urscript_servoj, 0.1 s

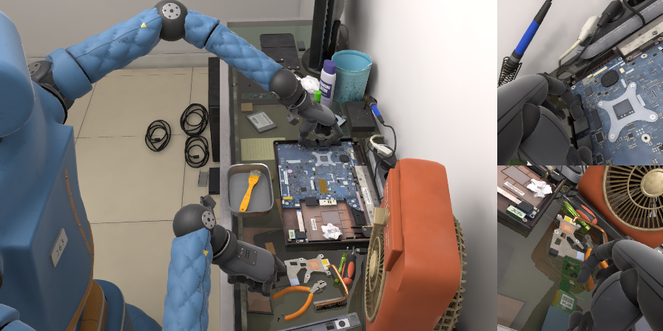R joints 78 26 -75 117 34 -104 87, 532 -77 19, 0 0 -100, 99 -17 0, 21, tips 17 20 108, 26 72 109, 6 44 75, -13 40 66. L joints -60 143 44 74 81 -35 57, 725 344 13, 0 0 -100, -99 -15 0, 21, tips 17 -20 109, 26 -70 110, 6 -45 64, -14 -43 56. Torso joints 230. Camera 499 -556 823, 3 71 -70, 100 -5 0
servoj([1.3528, 0.4489, -1.3050, 2.0416, 0.5925, -1.8192, 1.5138]) # right
rq_move(199) # right
set_thumb([0.017, 0.020, 0.108]) # right
set_index([0.026, 0.072, 0.109]) # right
set_middle([0.006, 0.044, 0.075]) # right
set_ring([-0.013, 0.040, 0.066]) # right
servoj([-1.0550, 2.4885, 0.7732, 1.2894, 1.4146, -0.6143, 0.9954]) # left
rq_move(198) # left
set_thumb([0.017, -0.020, 0.109]) # left
set_index([0.026, -0.070, 0.110]) # left
set_middle([0.006, -0.045, 0.064]) # left
set_ring([-0.014, -0.043, 0.056]) # left
set_torso([0.230])

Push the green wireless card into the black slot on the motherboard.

servoj([1.3465, 0.4467, -1.3061, 2.0370, 0.5873, -1.8192, 1.5216]) # right
rq_move(198) # right
set_index([0.027, 0.073, 0.109]) # right
servoj([-1.0547, 2.4894, 0.7737, 1.2882, 1.4182, -0.6172, 0.9920]) # left
rq_move(239) # left
set_thumb([0.020, -0.039, 0.101]) # left
set_index([0.024, -0.051, 0.100]) # left
set_middle([0.006, -0.045, 0.063]) # left
set_ring([-0.013, -0.043, 0.056]) # left
